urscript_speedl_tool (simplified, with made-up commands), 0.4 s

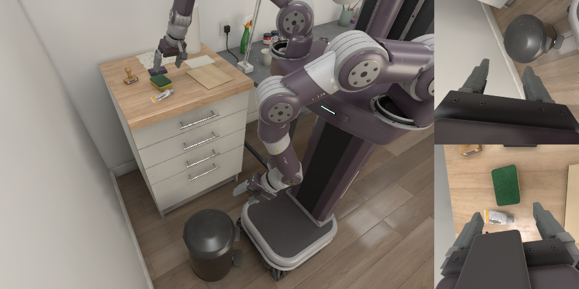R -214 468 928, -38 90 20, 73 17 66, 94. L 89 752 477, -57 81 15, 80 58 -16, 62. Camera 1455, -1 71 70, 100 1 0

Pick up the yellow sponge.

right: speedl(in_tool([0.033, -0.001, 0.062, -0.13, 0.17, -0.48]), a=5)
right: rq_move(0)
left: speedl(in_tool([0.028, 0.121, 0.033, 0.59, 0.07, 0.14]), a=5)
left: rq_move(87)
